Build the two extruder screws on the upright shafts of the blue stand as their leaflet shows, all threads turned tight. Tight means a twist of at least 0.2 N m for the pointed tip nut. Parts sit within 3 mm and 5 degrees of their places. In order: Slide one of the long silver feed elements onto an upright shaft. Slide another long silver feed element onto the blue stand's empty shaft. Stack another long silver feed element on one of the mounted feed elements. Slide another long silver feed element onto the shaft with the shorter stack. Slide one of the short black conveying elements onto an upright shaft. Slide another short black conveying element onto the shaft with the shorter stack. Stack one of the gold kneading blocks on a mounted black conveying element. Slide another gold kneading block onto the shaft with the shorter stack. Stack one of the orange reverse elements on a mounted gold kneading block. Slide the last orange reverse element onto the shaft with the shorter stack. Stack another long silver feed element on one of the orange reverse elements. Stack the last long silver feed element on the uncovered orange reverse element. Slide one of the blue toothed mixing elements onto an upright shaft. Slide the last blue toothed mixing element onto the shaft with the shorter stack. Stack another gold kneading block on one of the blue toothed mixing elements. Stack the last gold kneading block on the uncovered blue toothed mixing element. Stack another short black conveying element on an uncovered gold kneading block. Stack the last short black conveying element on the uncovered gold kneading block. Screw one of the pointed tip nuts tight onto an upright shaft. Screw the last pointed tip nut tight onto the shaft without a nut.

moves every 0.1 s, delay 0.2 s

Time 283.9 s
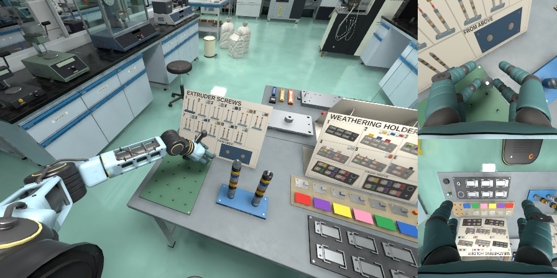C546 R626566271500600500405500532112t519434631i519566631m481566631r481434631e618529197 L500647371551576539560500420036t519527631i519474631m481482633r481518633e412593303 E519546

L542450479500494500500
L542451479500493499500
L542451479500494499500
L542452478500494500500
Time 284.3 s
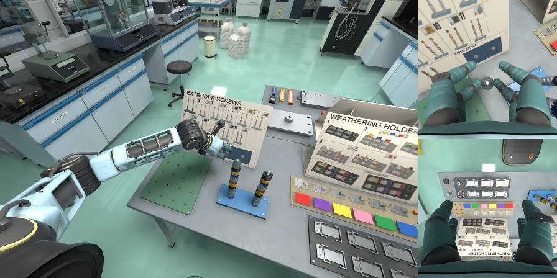C546 R626566272500600500405500532112t519434631i519566631m481566631r481434631e617529197 L515629364548577543567501425036t519527631i519474631m481482633r481518633e419593307 E519546

L542454475500494500500e545493517
L541460467500494500500e546493514
L538469458500494500500e546496508
L534480448500494500500e544501502
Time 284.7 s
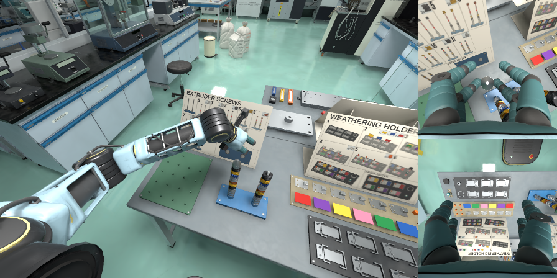C546 R626566271500600500405500532112t519434631i519566631m481566631r481434631e617529197 L531612356544576547573500431036t519527631i519474631m481482633r481518633e433592313 E519546

L530490444500494500500e541504497
L523496449500495499500e535505494
L517500459500496499500e528504494
L510501473
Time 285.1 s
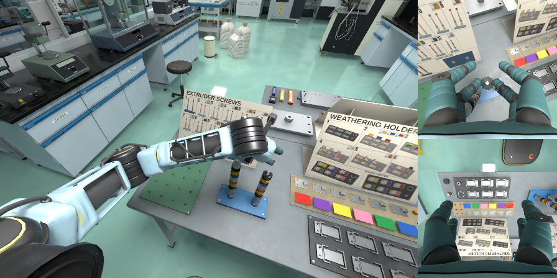C546 R626566271500600500405500532112t519434631i519566631m481566631r481434631e617529197 L544605338540576550578501437036t519527631i519474631m481482633r481518633e449592315 E519546

L505500485
hold
hold
hold
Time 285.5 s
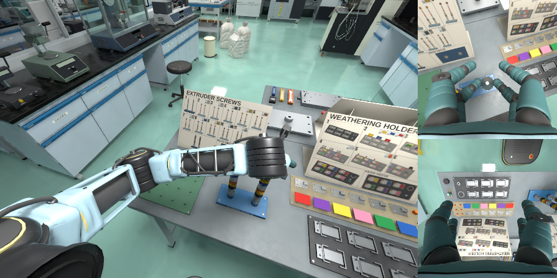C546 R626566272500600500405500532112t519434631i519566631m481566631r481434631e617529198 L548606329539576552580500439036t519527631i519474631m481482633r481518633e456593313 E519546

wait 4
L497500499
hold
hold
hold
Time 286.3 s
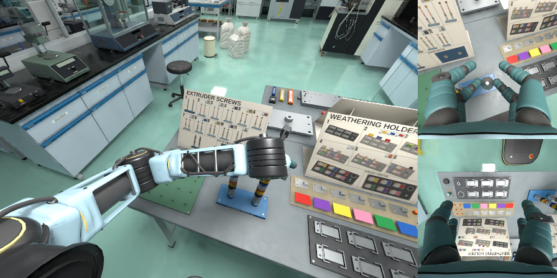C546 R626566272500600500405500532112t519434631i519566631m481566631r481434631e617529198 L548606329539576551579500439036t519527631i519474631m481482633r481518633e456593313 E519546

L499502500
L500504501
L499506501
L499505500
L499505499
